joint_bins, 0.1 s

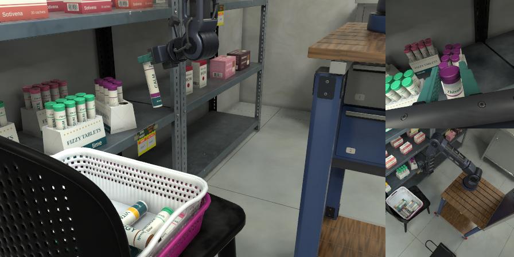R joints -19 58 2 123 -149 75 -1, 839 59 737, 94 -19 -29, -20 -98 0, 32. Camera 171 981 945, 45 -82 -36, -88 -48 -1

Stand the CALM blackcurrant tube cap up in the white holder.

126 136 125 119 129 143 130 52
